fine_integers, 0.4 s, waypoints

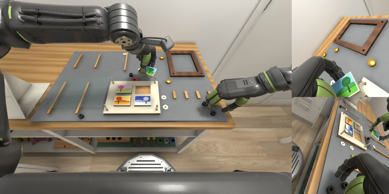R 297 -261 61, -1 0 -100, 27 96 0, 28, tips 15 25 125, 23 69 126, 7 68 125, -10 41 66, -21 39 60. L 456 -9 105, 1 0 -100, -91 42 0, 41, tips 15 -18 124, 23 -75 125, 6 -75 125, -10 -42 56, -22 -41 51. Base. Head 0 54. Camera 94 -2 409, 59 0 -81, 0 -100 0
29654,-26141,6104,-4334,-30999,-9,2830,1523,2521,12465,2343,6876,12552,665,6826,12538,-983,4058,6622,-2145,3898,5964,45608,-884,10526,-16823,26444,15,4141,1530,-1826,12429,2336,-7470,12519,595,-7463,12530,-994,-4222,5595,-2173,-4141,5129,0,0,0,-25,9422

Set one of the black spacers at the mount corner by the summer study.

29660,-26142,6104,-4335,-31001,-6,2836,1533,2504,12470,2339,6870,12554,663,6828,12543,-987,4075,6624,-2074,3907,5913,41491,934,7894,-20678,23624,69,2694,1609,-3040,12258,2278,-6798,12413,650,-6812,12399,-1005,-4257,5581,-2135,-4139,5123,-2,5,0,-1,9415
